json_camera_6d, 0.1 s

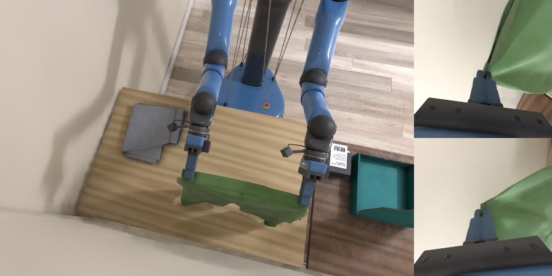R -55 112 806, -21 98 5, 10 -3 99, 3. L 289 186 772, -21 98 5, 10 -3 99, 3. Base. Camera 1280, -2 -33 -94
{"right": {"position": [-0.055, 0.112, 0.806], "rotation": [-0.973, -0.210, 0.094, 0.102, -0.028, 0.994], "gripper": 0.003}, "left": {"position": [0.289, 0.186, 0.772], "rotation": [-0.973, -0.213, 0.093, 0.101, -0.030, 0.994], "gripper": 0.003}, "base": [0.000, 0.000, 0.000]}

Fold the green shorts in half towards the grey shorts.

{"right": {"position": [-0.050, 0.100, 0.828], "rotation": [-0.973, -0.209, 0.095, 0.105, -0.037, 0.994], "gripper": 0.000}, "left": {"position": [0.293, 0.174, 0.794], "rotation": [-0.973, -0.213, 0.093, 0.103, -0.036, 0.994], "gripper": 0.003}, "base": [0.000, 0.000, 0.000]}
